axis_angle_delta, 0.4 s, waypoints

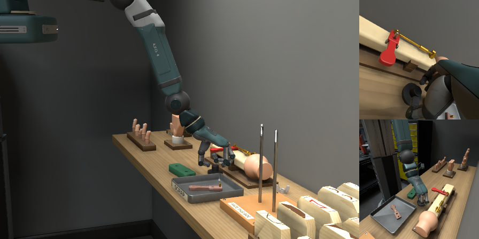R 662 -100 29, 1 0 -100, 98 -19 1, 20, tips 17 22 107, 17 70 108, 7 44 74. Camera 500 -1537 458, 3 98 -19, 100 -4 0

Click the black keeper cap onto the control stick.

position: 0.0 0.0 -1.2; rotation: 0.13 0.99 -0.01 0.6; gripper: 1.2; thumb: 0.0 0.4 0.0; index: 0.1 -0.8 0.0; middle: 0.0 0.0 0.0
